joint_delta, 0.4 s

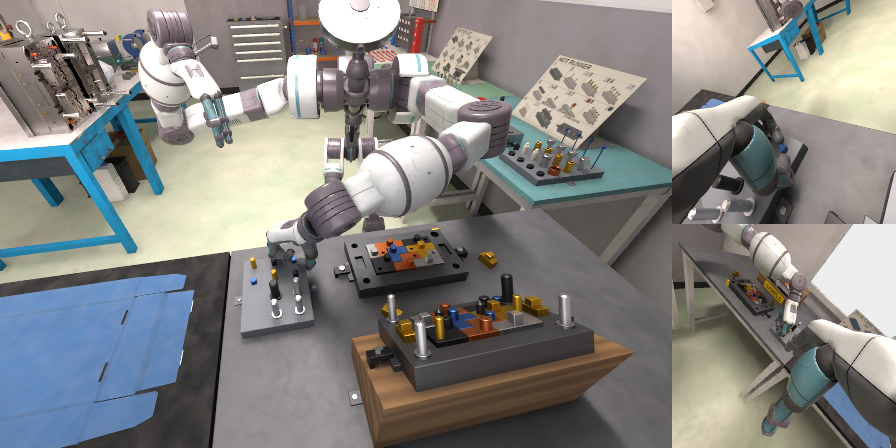R joints 59 74 26 129 103 -100 10, 480 -396 248, 1 0 -100, 83 56 1, 119, tips 21 -14 152, 30 130 154, 6 130 155. L joints 132 12 -99 71 133 -65 -66, 766 -178 25, -1 -2 -100, 41 91 -3, 10, tips 24 -36 133, 26 -79 135, 9 -54 93. Torso joints 279. Base. Camera 1270 -65 573, -77 -1 -64, 0 100 -1

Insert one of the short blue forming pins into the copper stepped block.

R501501498500500501500500t500500500i500500500 L499500499499500500499493t500495500i500503500m500499500 B500500500
